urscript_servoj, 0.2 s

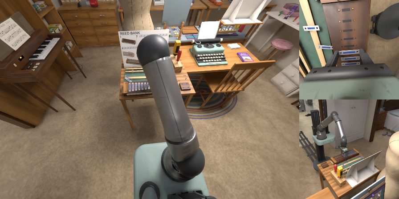R joints -25 41 -26 96 23 48 79, 586 61 827, 0 0 -100, -100 -1 0, 66. Torso joints 452. Camera 4 144 1452, 57 -6 -82, -10 -100 0
servoj([-0.4415, 0.7242, -0.4619, 1.6725, 0.4050, 0.8433, 1.3712])
rq_move(102)
set_torso([0.452])

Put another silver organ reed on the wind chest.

servoj([-0.4524, 0.7309, -0.4550, 1.6750, 0.4117, 0.8335, 1.3821])
rq_move(123)
